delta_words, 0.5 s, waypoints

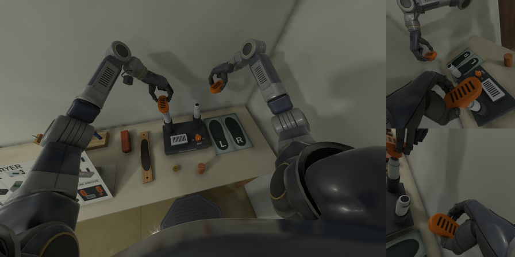R 127 442 571, 0 100 -1, -76 0 65, 41, tips 15 17 124, 25 74 125, 6 73 126, -10 43 56, -22 42 51. L -147 435 463, 0 100 -3, -98 -1 -19, 36, tips 15 -20 124, 24 -72 126, 6 -71 125, -10 -43 56, -22 -42 51. Base. Camera 744, 0 83 56, 100 0 0

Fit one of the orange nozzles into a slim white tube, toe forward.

R right 0 tipaway 0 close 15t503536489i497482496m499483495r500500500l500500500 L right 1 down 12 tipaway 0 close 15t504466489i498519495m499516494r500500500l501500500 B500500500
